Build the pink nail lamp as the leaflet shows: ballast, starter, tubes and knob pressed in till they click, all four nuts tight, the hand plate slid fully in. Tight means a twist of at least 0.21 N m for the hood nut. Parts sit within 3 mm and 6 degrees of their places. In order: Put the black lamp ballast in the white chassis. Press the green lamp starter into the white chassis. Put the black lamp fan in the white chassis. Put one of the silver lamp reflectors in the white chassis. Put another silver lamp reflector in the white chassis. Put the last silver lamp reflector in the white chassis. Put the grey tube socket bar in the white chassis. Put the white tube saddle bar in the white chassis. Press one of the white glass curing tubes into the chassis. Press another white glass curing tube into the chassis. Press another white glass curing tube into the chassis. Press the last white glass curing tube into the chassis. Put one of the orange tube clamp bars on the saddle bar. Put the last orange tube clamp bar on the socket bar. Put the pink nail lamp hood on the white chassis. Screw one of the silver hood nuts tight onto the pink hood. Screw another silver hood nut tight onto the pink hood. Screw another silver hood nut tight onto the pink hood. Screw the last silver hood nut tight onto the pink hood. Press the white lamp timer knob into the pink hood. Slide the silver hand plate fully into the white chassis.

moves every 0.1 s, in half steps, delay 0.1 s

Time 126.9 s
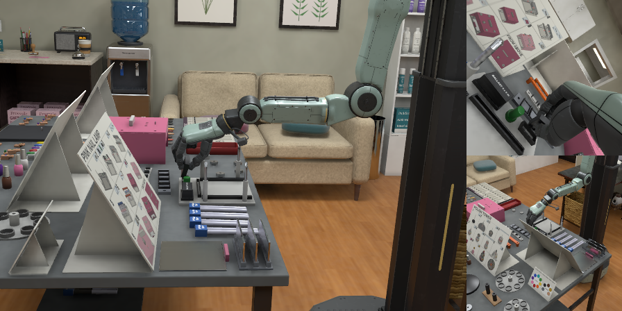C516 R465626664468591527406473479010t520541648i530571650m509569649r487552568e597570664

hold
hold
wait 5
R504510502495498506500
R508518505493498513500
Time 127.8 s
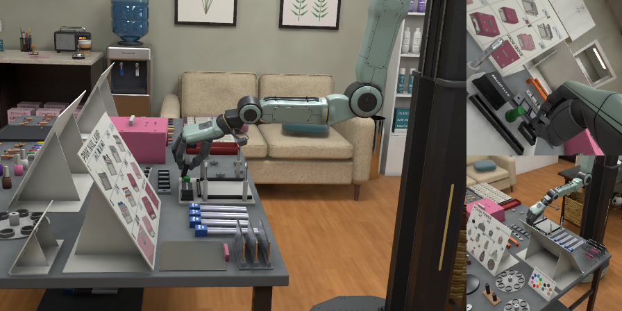C516 R465626664467591526406472479010t520541648i530571650m509569649r487552568e597570664

R508518505495500512500
R504510500499500506500
R504508498
R506508499
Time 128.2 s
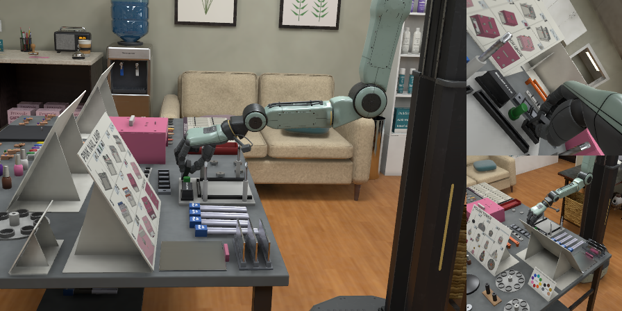C516 R467628665461589524409465480010t520541648i530571650m509569649r487552568e600570665

R502510496503500494500
R497510494503500488500
R493508493502502484500t500516495i500493497m499494497
R490510495498502480500
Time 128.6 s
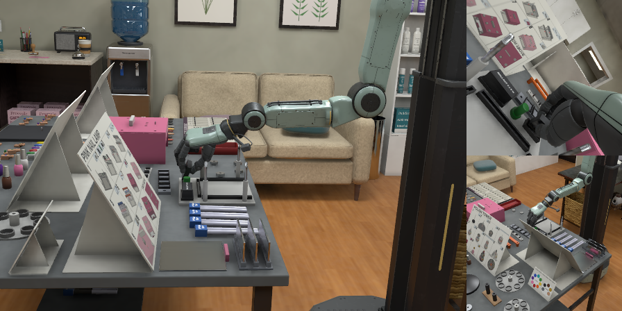C516 R467629664465590525407470480010t520541648i530571650m509569649r487552568e599570664

R490512499490502481500
R491514505483500484500
R495510508487500491500
R499510506493500493500
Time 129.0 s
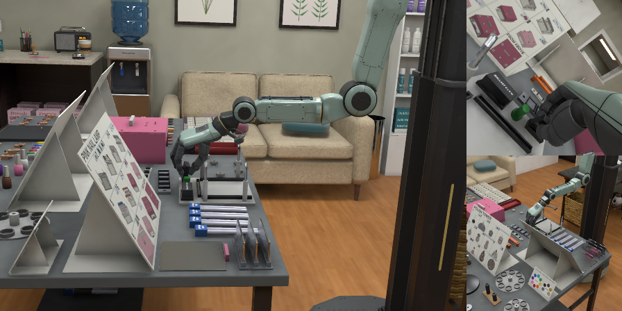C516 R465630664476595518404479482009t518541648i531570649m508570649r487552568e593569665

R500514504496500496500t504516495
R500516504498500498500
hold
R500516502
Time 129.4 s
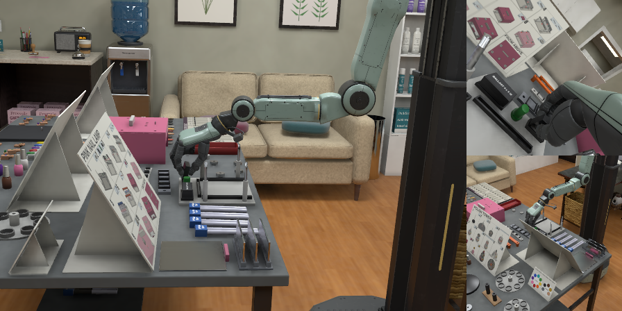C516 R465631664477596515404479483009t519541648i531570649m508570648r487552568e592569665

hold
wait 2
R500506502
R500496502
R500490502502500498500
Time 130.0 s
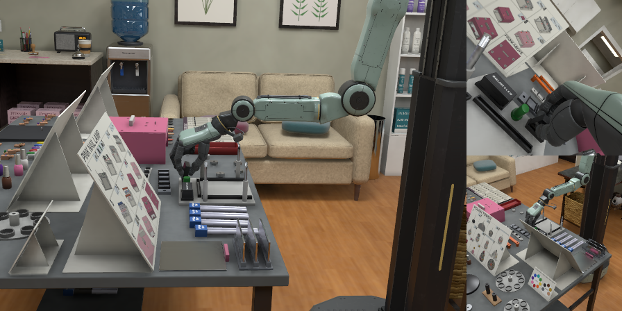C516 R465630664477596515404480483010t519541648i531570649m508570649r487552568e592569665

R500486500506500501500
R502486496514500505500
R503490492520502506500
R501494492522502506500
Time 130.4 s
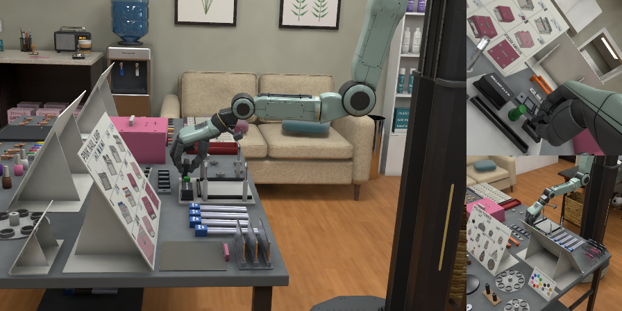C516 R465628665476595520404480482010t519541648i531570649m508570649r487552568e593569665

R499496492523500508500
R501498494519500508500
R503498494516500506500
R502498496512500503500
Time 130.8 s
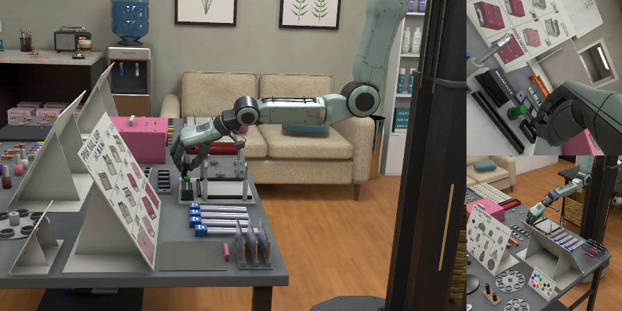C516 R465627664471589535405478479010t519541648i531570649m508570649r487552568e595570663

R500498498
R500500500502500500500
hold
R500500500
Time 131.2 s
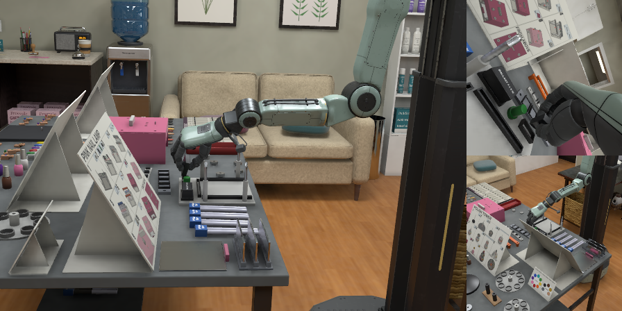C516 R465626663470586540405477478010t519541648i531570649m508570649r487552568e595570663

Rt504517495i498493498m499493498
hold
hold
Rt503516495i498491497
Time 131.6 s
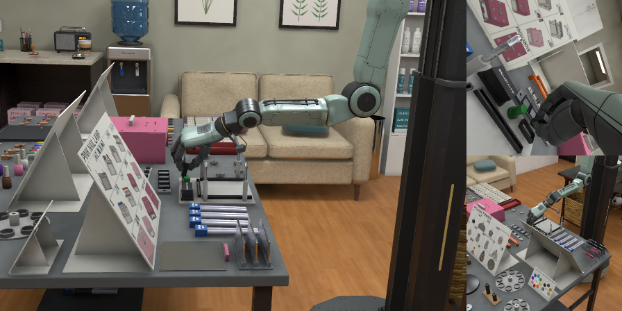C516 R465626663470586540405477478010t520542648i531572650m508570650r487552568e595570663

hold
hold
hold
hold
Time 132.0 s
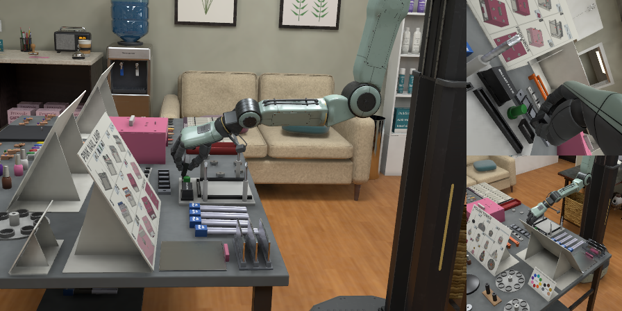C516 R465626663470586540405477478010t520542648i530572650m507570650r487552568e595570663

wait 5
R506504503499496514500
R512508503496494526500
R512512501496494520500
R506510499499496510500t502515495i499490497
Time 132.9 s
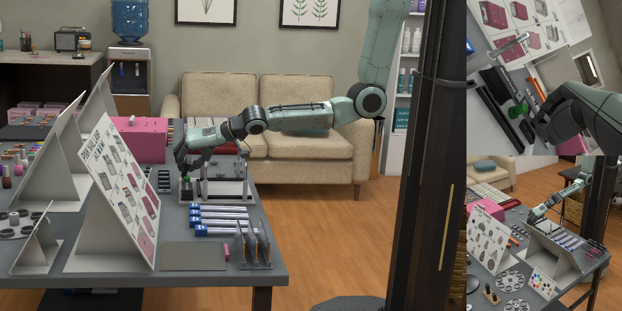C516 R466627664459583538409466476010t520542648i530572650m507570650r487552568e600570664

R504508498502500504500
R504506498
R500502498503500494500
R496502496503502488500
